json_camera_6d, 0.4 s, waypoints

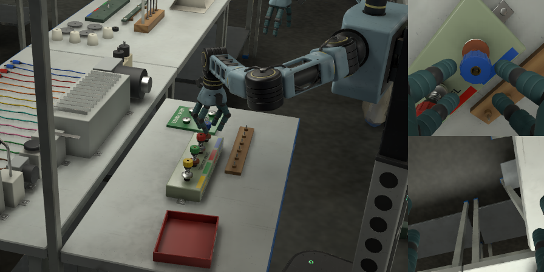R 263 -390 2230, -6 88 47, -48 39 -79, 112, tips 19 -66 131, 19 66 131, -19 66 131, -19 -66 131. L 19 -31 1919, -6 88 47, 87 -19 45, 33, tips 18 24 131, 19 -25 131, -19 -24 131, -19 24 131. Base. Camera 981, 6 -88 -47
{"right": {"position": [0.263, -0.390, 2.230], "rotation": [0.878, 0.268, -0.397, -0.476, 0.392, -0.787], "gripper": 0.112, "thumb": [0.019, -0.066, 0.131], "index": [0.019, 0.066, 0.131], "middle": [-0.019, 0.066, 0.131], "ring": [-0.019, -0.066, 0.131]}, "left": {"position": [0.019, -0.031, 1.919], "rotation": [-0.486, -0.436, 0.757, 0.872, -0.186, 0.452], "gripper": 0.033, "thumb": [0.018, 0.024, 0.131], "index": [0.019, -0.025, 0.131], "middle": [-0.019, -0.024, 0.131], "ring": [-0.019, 0.024, 0.131]}, "base": [0.000, 0.000, 0.000]}

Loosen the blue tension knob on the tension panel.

{"right": {"position": [0.263, -0.390, 2.230], "rotation": [0.878, 0.269, -0.396, -0.476, 0.392, -0.787], "gripper": 0.112, "thumb": [0.019, -0.066, 0.131], "index": [0.019, 0.066, 0.131], "middle": [-0.019, 0.066, 0.131], "ring": [-0.019, -0.066, 0.131]}, "left": {"position": [-0.001, -0.033, 1.918], "rotation": [0.587, -0.352, 0.729, 0.808, 0.317, -0.497], "gripper": 0.025, "thumb": [0.018, 0.015, 0.132], "index": [0.019, -0.020, 0.131], "middle": [-0.019, -0.019, 0.131], "ring": [-0.019, 0.019, 0.131]}, "base": [0.000, 0.000, 0.000]}
